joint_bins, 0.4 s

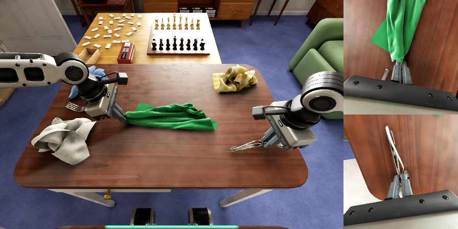R joints 85 74 -108 128 74 -73 -40, 315 -283 839, 0 0 -100, 99 12 0, 8. L joints 87 52 -110 108 93 -54 -38, 408 165 832, 0 -31 -95, -100 0 0, 2. Torso joints 398. Base. Head 0 54. Camera 113 0 1261, 58 0 -81, 0 -100 0

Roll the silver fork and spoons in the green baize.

122 128 125 128 120 134 130 0 125 127 127 126 126 131 128 0 128 128 128 128 128 128
